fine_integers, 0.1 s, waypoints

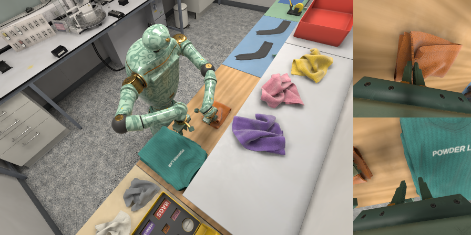R 459 -253 136, 0 1 -100, -2 -100 -1, 32. L 534 -32 39, 0 35 -94, 1 94 35, 5. Base. Camera 828 -627 1054, -42 39 -82, 80 59 -12
45887,-25330,13619,-31355,259,52,3209,53409,-3178,3879,102,30896,5588,502,0,0,0

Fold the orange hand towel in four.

45838,-25290,13539,-31353,262,54,3209,53494,-3203,3902,-39,30879,5535,0,9,-45,-1
